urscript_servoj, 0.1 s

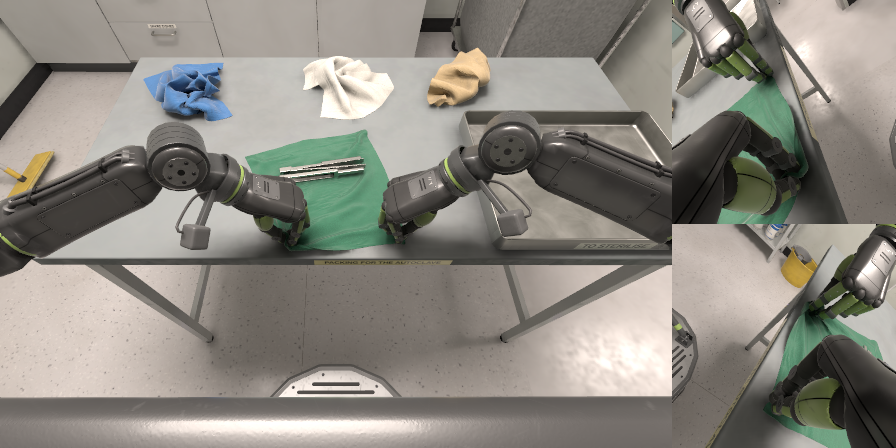R joints 58 52 -69 116 93 -64 -39, 369 -111 843, 1 0 -100, -7 100 0, 0, tips 12 44 125, 20 49 125, 4 50 126, -10 43 57, -22 41 52. L joints 51 48 -63 120 79 -64 -20, 368 82 841, 0 -1 -100, -13 99 -1, 0, tips 17 -40 124, 25 -51 126, 6 -51 125, -10 -42 57, -22 -41 52. Torso joints 372. Base. Head 0 58. Camera 91 0 1326, 53 0 -85, 0 -100 0
servoj([1.0121, 0.9053, -1.1974, 2.0191, 1.6167, -1.1099, -0.6795]) # right
rq_move(255) # right
set_thumb([0.012, 0.044, 0.125]) # right
set_index([0.020, 0.049, 0.125]) # right
set_middle([0.004, 0.050, 0.126]) # right
set_ring([-0.010, 0.043, 0.057]) # right
set_little([-0.022, 0.041, 0.052]) # right
servoj([0.8985, 0.8354, -1.0959, 2.0925, 1.3778, -1.1118, -0.3535]) # left
rq_move(255) # left
set_thumb([0.017, -0.040, 0.124]) # left
set_index([0.025, -0.051, 0.126]) # left
set_middle([0.006, -0.051, 0.125]) # left
set_ring([-0.010, -0.042, 0.057]) # left
set_little([-0.022, -0.041, 0.052]) # left
set_torso([0.372])
set_base([0.000, 0.000, 0.0000])
set_head([-0.0016, 1.0126])

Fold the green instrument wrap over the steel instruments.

servoj([1.0122, 0.9116, -1.1944, 2.0203, 1.6224, -1.1119, -0.6851]) # right
rq_move(189) # right
set_thumb([0.015, 0.025, 0.124]) # right
set_index([0.023, 0.071, 0.125]) # right
set_middle([0.005, 0.069, 0.126]) # right
set_ring([-0.010, 0.041, 0.065]) # right
set_little([-0.021, 0.039, 0.057]) # right
servoj([0.8971, 0.8456, -1.0921, 2.0982, 1.3845, -1.1115, -0.3572]) # left
rq_move(179) # left
set_thumb([0.015, -0.022, 0.124]) # left
set_index([0.024, -0.071, 0.126]) # left
set_middle([0.006, -0.070, 0.125]) # left
set_ring([-0.010, -0.040, 0.065]) # left
set_little([-0.022, -0.039, 0.057]) # left
